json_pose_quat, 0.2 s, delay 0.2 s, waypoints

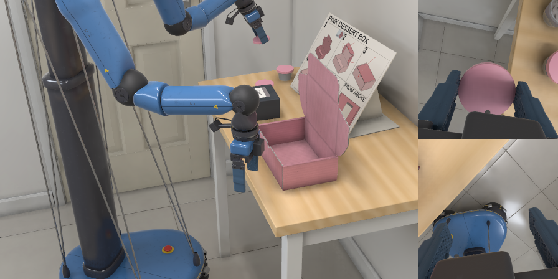R 557 -230 94, 0 0 -100, 0 -100 0, 94. L 315 674 127, 33 23 -92, 57 -82 0, 65. Base. Camera 992 -1454 966, -35 79 -50, 93 37 -6
{"right": {"position": [0.557, -0.230, 0.094], "rotation": [0.000, -1.000, 0.000, 0.000], "gripper": 0.094}, "left": {"position": [0.315, 0.674, 0.127], "rotation": [0.062, -0.934, -0.292, -0.196], "gripper": 0.065}, "base": [0.000, 0.000, 0.000]}

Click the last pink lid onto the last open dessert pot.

{"right": {"position": [0.557, -0.229, 0.093]}, "left": {"position": [0.315, 0.674, 0.126], "rotation": [0.063, -0.935, -0.289, -0.197], "gripper": 0.056}, "base": [0.061, -0.007, 0.001]}
